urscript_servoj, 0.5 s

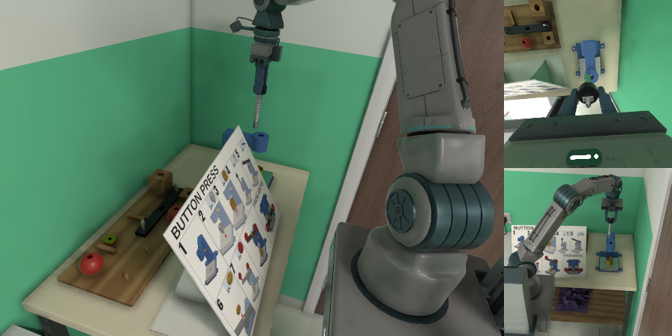R joints 67 32 32 81 -18 72 -34, 444 -408 335, 0 -1 -100, 0 -100 1, 37. Torso joints 593. Base. Camera 256 434 594, 18 -83 -52, -96 -27 11
servoj([1.1742, 0.5546, 0.5561, 1.4057, -0.3092, 1.2619, -0.5907])
rq_move(168)
set_torso([0.593])
set_base([0.000, 0.000, 0.0000])

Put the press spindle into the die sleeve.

servoj([1.2147, 0.5502, 0.5464, 1.4161, -0.3063, 1.2588, -0.6452])
rq_move(192)
set_base([0.000, 0.000, -0.0001])
